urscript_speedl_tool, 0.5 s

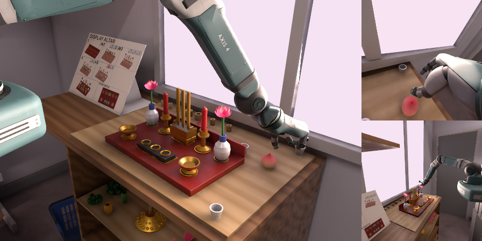R 304 426 760, 12 90 43, 99 -6 -16, 28, tips 15 17 124, 15 77 125, 6 43 74. Base. Camera 509, 0 42 91, 100 -1 0

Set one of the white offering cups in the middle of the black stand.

speedl(in_tool([0.108, 0.101, 0.107, 0.01, 0.12, 0.00]), a=5)
rq_move(179)
set_thumb([0.000, 0.000, 0.000])
set_index([0.000, 0.000, 0.000])
set_middle([0.000, 0.000, 0.000])
set_base([0.000, 0.000, 0.000])
